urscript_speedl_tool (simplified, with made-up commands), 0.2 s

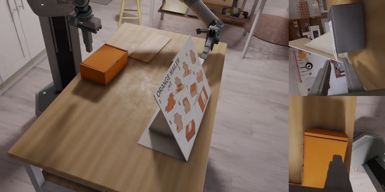R -213 618 995, 1 99 14, -90 -5 42, 0. L 348 686 1104, -37 17 -91, 7 99 16, 30. Base. Camera 768, 4 67 74, 100 -6 0

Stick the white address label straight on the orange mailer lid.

right: speedl(in_tool([0.000, 0.000, 0.000, 0.00, 0.00, 0.00]), a=5)
right: rq_move(254)
left: speedl(in_tool([-0.004, 0.006, 0.004, 0.00, 0.00, 0.00]), a=5)
left: rq_move(195)
set_base([0.000, 0.000, 0.00])
